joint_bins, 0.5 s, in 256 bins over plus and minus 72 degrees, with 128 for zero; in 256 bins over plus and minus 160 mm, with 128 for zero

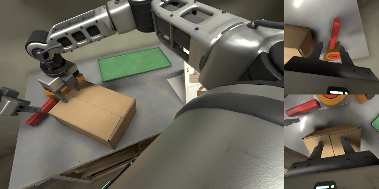R joints 89 19 -104 79 -90 70 38, 508 -52 939, 7 7 -100, 39 -92 -4, 57. L joints 60 22 -61 67 -111 72 145, 579 86 912, 19 -36 -91, 94 35 5, 54. Torso joints 474. Base. Head -43 53. Camera 94 -50 1338, 44 -41 -80, -68 -73 0

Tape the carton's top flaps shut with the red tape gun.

128 128 128 128 128 128 128 134 128 124 130 118 131 126 126 125 128 128 128 128 128 128
